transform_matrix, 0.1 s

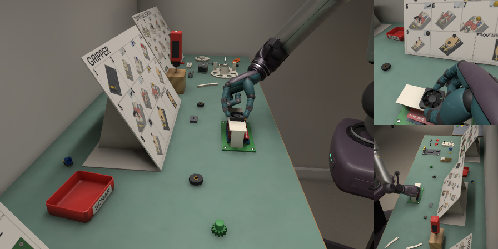R 414 89 922, -23 63 -74, 94 34 0, 22, tips 14 22 124, 14 71 125, 6 45 63, -10 42 56, -22 42 51. Base. Camera 237 800 1259, 37 -80 -46, -91 -43 1
matrix: -0.255 0.940 -0.228 0.414 0.698 0.342 0.629 0.089 0.669 0.001 -0.743 0.922; gripper: 0.022; thumb: 0.014 0.022 0.124; index: 0.014 0.071 0.125; middle: 0.006 0.045 0.063; ring: -0.010 0.042 0.056; little: -0.022 0.042 0.051
base: 0.000 0.000 0.000

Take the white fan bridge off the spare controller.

matrix: -0.256 0.939 -0.228 0.413 0.697 0.343 0.630 0.089 0.670 0.002 -0.743 0.927; gripper: 0.006; thumb: 0.016 0.037 0.121; index: 0.017 0.055 0.122; middle: 0.006 0.045 0.062; ring: -0.011 0.042 0.056; little: -0.021 0.041 0.051
